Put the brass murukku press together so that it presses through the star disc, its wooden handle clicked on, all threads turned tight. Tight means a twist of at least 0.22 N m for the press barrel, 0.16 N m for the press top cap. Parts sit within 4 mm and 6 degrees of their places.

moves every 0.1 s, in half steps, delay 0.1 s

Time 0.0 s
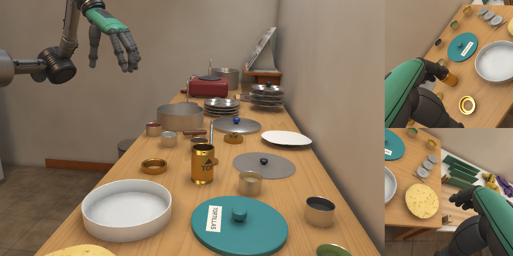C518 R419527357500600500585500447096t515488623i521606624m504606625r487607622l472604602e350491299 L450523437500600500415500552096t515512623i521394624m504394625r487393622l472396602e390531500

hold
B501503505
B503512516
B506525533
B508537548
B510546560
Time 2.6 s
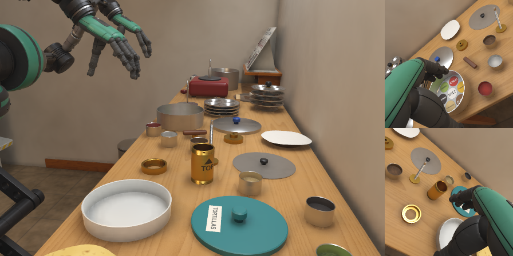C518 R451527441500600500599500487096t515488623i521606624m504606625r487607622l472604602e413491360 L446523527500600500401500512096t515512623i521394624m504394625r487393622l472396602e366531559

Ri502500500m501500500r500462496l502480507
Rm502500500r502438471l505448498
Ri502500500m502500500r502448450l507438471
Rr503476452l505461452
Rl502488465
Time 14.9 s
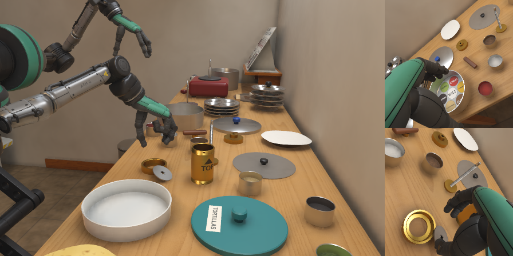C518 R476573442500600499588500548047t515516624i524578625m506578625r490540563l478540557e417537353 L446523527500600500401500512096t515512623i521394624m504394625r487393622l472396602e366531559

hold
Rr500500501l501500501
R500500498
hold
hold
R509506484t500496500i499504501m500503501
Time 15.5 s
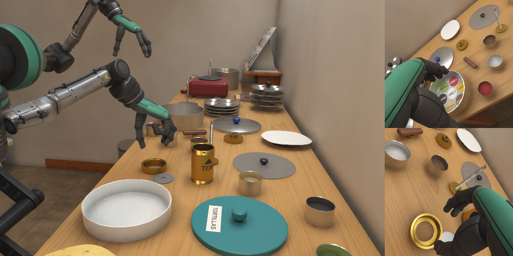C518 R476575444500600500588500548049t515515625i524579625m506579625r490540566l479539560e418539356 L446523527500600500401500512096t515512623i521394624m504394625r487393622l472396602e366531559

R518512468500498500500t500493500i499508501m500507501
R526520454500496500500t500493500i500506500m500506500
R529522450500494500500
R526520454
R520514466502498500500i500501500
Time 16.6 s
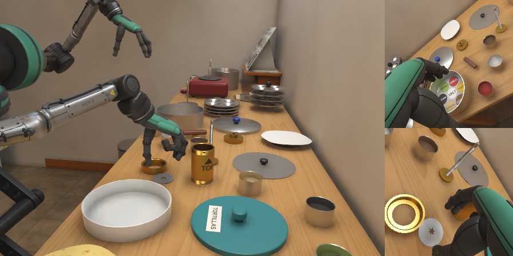C518 R483581431500600500586500551064t515507625i524586626m506586625r490540566l479539560e415541348 L446523527500600500401500512096t515512623i521394624m504394625r487393622l472396602e366531559

R498534498
R500532500
R500528500
R498526500
R498522500
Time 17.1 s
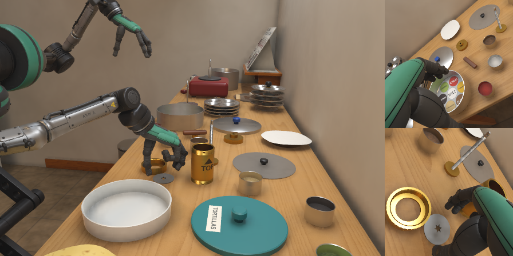C518 R483588431500600499586500551064t515507625i524586626m506586625r490540566l479539560e414545349 L446523527500600500401500512096t515512623i521394624m504394625r487393622l472396602e366531559

R500518500
hold
hold
hold
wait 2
R500502500t500505500i500495500m500494500
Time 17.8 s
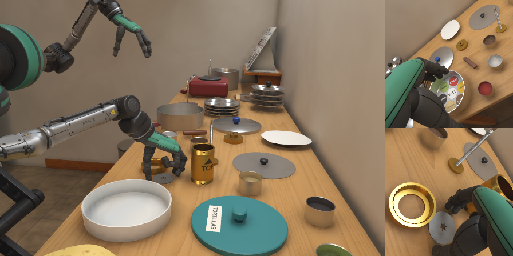C518 R483592431500600499586500551064t515507625i524586626m506586625r490540566l479539560e413547349 L446523527500600500401500512096t515512623i521394624m504394625r487393622l472396602e366531559

R500504500t500510500i500489500m500489500
R500504500t500511500i500489500m500488500
R500502498t500510500i500488500m500488500
Rt500501500i500487500m500488500
Rt500500499i500499499m500499499l500500499
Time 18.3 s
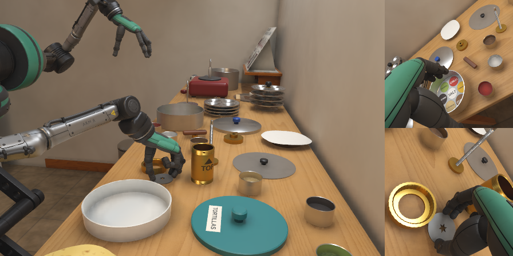C518 R483593431500600500586500551040t515518625i524572626m506573626r490540566l479539560e413547349 L446523527500600500401500512096t515512623i521394624m504394625r487393622l472396602e366531559

Rt500505499i499501499m500499498r500500497l500500497
Rt501507499
R500502500r500500497l501500497
Rr500500497l501500498
Rr500500497l501500498
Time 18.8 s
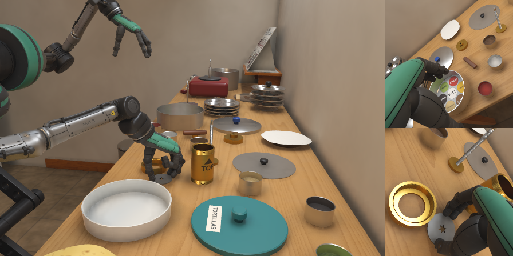C518 R483593431500600500586500551039t515518624i523571625m506573625r490540563l479539556e413547349 L446523527500600500401500512096t515512623i521394624m504394625r487393622l472396602e366531559

Rr500500497l500500498
Rr500500497l500500498
Rt501510499i500498500m500496499l500500498
R500500500t501511499i500497500r499501498l500501498
R500496500t501511498
R500494500l500501499
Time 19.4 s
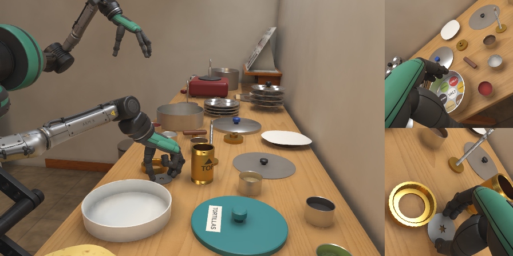C518 R483593431500600500586500551039t515518624i523571625m506573625r491540559l479540553e413547349 L446523527500600500401500512096t515512623i521394624m504394625r487393622l472396602e366531559

R500492500i500497499m500495498r500501499l500501499
R500488500
R500484500
R498482500r500502499
R498484500
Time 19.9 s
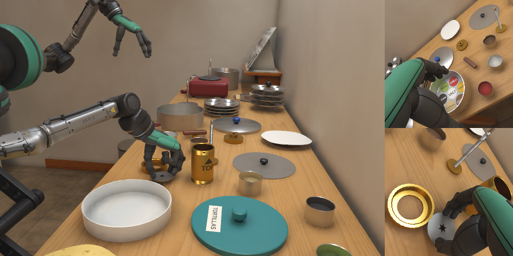C518 R483591431500600500586500551039t515519624i524571625m507574625r490541557l478541551e413546349 L446523527500600500401500512096t515512623i521394624m504394625r487393622l472396602e366531559

hold
hold
hold
R499496504
R496492509
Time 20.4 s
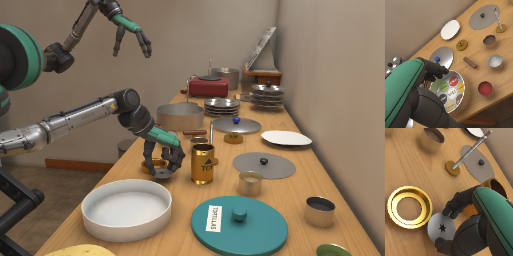C518 R483589431500600499586500551039t515519624i524571625m507574625r490543556l478541551e414545349 L446523527500600500401500512096t515512623i521394624m504394625r487393622l472396602e366531559

R491484516
R486478523
R484472532500502502500
R481468536
R479466537500502500500t500509499i500495500m500493500
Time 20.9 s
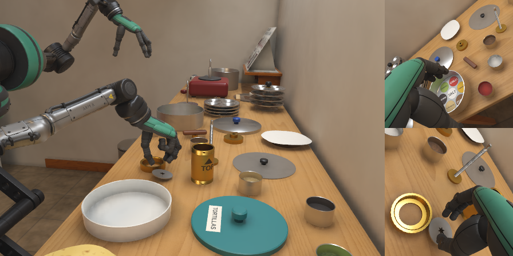C518 R480583437499600500587501550027t516527623i523568624m506570623r490543556l478541551e415544351 L446523527500600500401500512096t515512623i521394624m504394625r487393622l472396602e366531559

R481466536500504500500i500494500m500494500
R485474527t499497502i500500501m500500502r500498510l501498508
Rt499497502i500500501m500499502
Rt500499500m500500501r500499507
Rt500498500i501500500m500499500r500500502l500500502
